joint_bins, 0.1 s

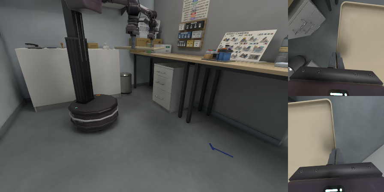R joints 83 32 -112 61 -64 7 -59, 578 -274 858, 0 0 -100, 0 -100 0, 3. L joints 83 34 -113 62 -63 8 -59, 573 283 859, -1 0 -100, 1 -100 0, 3. Torso joints 808. Base. Camera 893 -1121 868, -25 90 -37, 96 27 2

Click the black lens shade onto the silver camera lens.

128 128 128 128 128 128 128 0 128 128 128 128 128 128 128 0 128 142 134 141
